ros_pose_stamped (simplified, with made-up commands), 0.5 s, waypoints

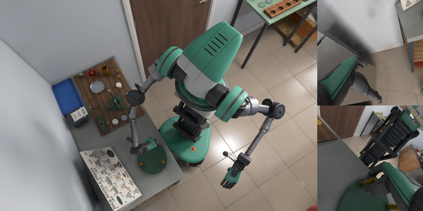R 395 -83 85, 1 -1 -100, -100 10 -1, 19, tips 15 32 125, 23 65 126, 6 67 125, -10 40 66, -21 39 60. L 234 441 119, -1 0 -100, -98 -17 1, 96, tips 15 12 123, 21 -106 124, 4 -106 125, -13 -107 122, -28 -104 102. Base. Camera 558 248 1609, -26 -29 -92, -65 76 -5
right_pose: {position: {x: 0.3947, y: -0.0832, z: 0.0846}, orientation: {x: -0.672, y: 0.740, z: -0.005, w: 0.001}}
right_gripper: {position: 0.0193}
right_thumb: {thumb_x: 0.0149, thumb_y: 0.0319, thumb_z: 0.1245}
right_index: {index_x: 0.0232, index_y: 0.0651, index_z: 0.1258}
right_middle: {middle_x: 0.0064, middle_y: 0.0673, middle_z: 0.1252}
right_ring: {ring_x: -0.0099, ring_y: 0.0404, ring_z: 0.0661}
right_little: {little_x: -0.0214, little_y: 0.0395, little_z: 0.0596}
left_pose: {position: {x: 0.2342, y: 0.4414, z: 0.1190}, orientation: {x: 0.766, y: -0.643, z: -0.004, w: 0.004}}
left_gripper: {position: 0.0960}
left_thumb: {thumb_x: 0.0151, thumb_y: 0.0120, thumb_z: 0.1231}
left_index: {index_x: 0.0211, index_y: -0.1057, index_z: 0.1242}
left_middle: {middle_x: 0.0040, middle_y: -0.1062, middle_z: 0.1253}
left_ring: {ring_x: -0.0125, ring_y: -0.1069, ring_z: 0.1216}
left_little: {little_x: -0.0281, little_y: -0.1044, little_z: 0.1022}
base: {forward: 0.0000, left: 0.0000, turn_left: 0.000}

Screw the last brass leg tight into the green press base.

right_pose: {position: {x: 0.3945, y: -0.0843, z: 0.0826}, orientation: {x: -0.345, y: 0.939, z: -0.008, w: 0.003}}
right_gripper: {position: 0.0000}
right_thumb: {thumb_x: 0.0170, thumb_y: 0.0507, thumb_z: 0.1181}
right_index: {index_x: 0.0224, index_y: 0.0545, index_z: 0.1225}
right_middle: {middle_x: 0.0055, middle_y: 0.0586, middle_z: 0.1219}
right_ring: {ring_x: -0.0099, ring_y: 0.0404, ring_z: 0.0632}
right_little: {little_x: -0.0214, little_y: 0.0395, little_z: 0.0577}
left_pose: {position: {x: 0.2342, y: 0.4408, z: 0.1194}, orientation: {x: 0.766, y: -0.643, z: -0.004, w: 0.004}}
base: {forward: 0.0001, left: 0.0001, turn_left: 0.001}
